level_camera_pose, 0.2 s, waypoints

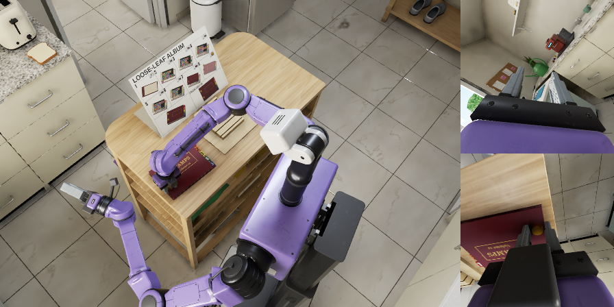R -192 1413 654, 0 100 0, -74 0 -67, 31. L -512 1242 566, -91 -20 38, -5 93 37, 52. Base. Camera 1453, 3 87 50, 100 -3 0
R452853413500600500426500433031 L372811392409480538495593537052 B500500500

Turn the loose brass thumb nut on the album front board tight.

R452853413500600500478500402031 L372810392409480538495593537052
